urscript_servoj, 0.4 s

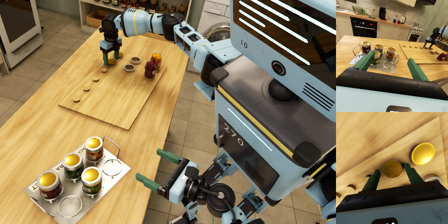R joints 112 101 -106 57 100 -76 -159, 205 -817 36, 0 0 -100, -92 -39 0, 68. L joints 96 33 -91 132 2 -35 73, 406 -83 200, 42 -89 -17, -91 -42 0, 92. Torso joints 437. Base. Camera 648 208 786, -48 -53 -70, -83 54 16
servoj([1.9589, 1.7679, -1.8536, 0.9946, 1.7416, -1.3264, -2.7697]) # right
rq_move(97) # right
servoj([1.6803, 0.5843, -1.5901, 2.3048, 0.0418, -0.6183, 1.2666]) # left
rq_move(43) # left
set_torso([0.437])
set_base([0.000, 0.000, 0.0000])

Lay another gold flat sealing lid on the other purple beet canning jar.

servoj([1.9583, 1.7705, -1.8532, 0.9964, 1.7416, -1.3258, -2.7706]) # right
rq_move(148) # right
